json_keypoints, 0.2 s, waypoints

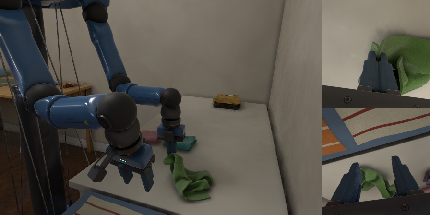R 607 -266 952, -3 39 -92, -100 1 4, 50. L 577 24 874, 6 1 -100, 98 16 6, 5. Base. Camera 866 -692 1287, -41 87 -28, 90 43 2
{"right": {"points": [610.6, -312.6, 1062.5, 641.5, -266.2, 950.7, 572.0, -265.3, 953.5]}, "left": {"points": [570.0, 23.0, 993.4, 589.5, 26.0, 874.4, 565.0, 21.9, 872.9]}, "base": [0.0, 0.0, 0.000]}

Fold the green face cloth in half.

{"right": {"points": [611.0, -312.9, 1062.9, 641.5, -266.5, 951.1, 573.0, -265.5, 953.8]}, "left": {"points": [571.6, 23.8, 1003.4, 588.9, 26.4, 884.3, 569.2, 23.2, 883.0]}, "base": [0.1, -0.1, 0.000]}
